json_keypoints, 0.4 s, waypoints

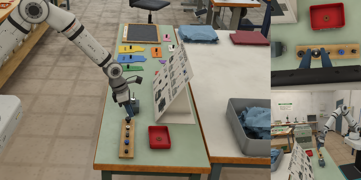R 665 126 110, 35 1 -94, 5 -100 1, 24. Base. Camera 682 -992 877, 0 86 -50, 100 2 3
{"arm": {"points": [623.0, 125.2, 222.0, 663.9, 147.6, 109.3, 665.9, 104.2, 109.8]}, "base": [0.0, 0.0, 0.000]}

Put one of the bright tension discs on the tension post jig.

{"arm": {"points": [636.3, 274.7, 250.3, 666.3, 309.4, 137.6, 682.9, 272.7, 137.9]}}
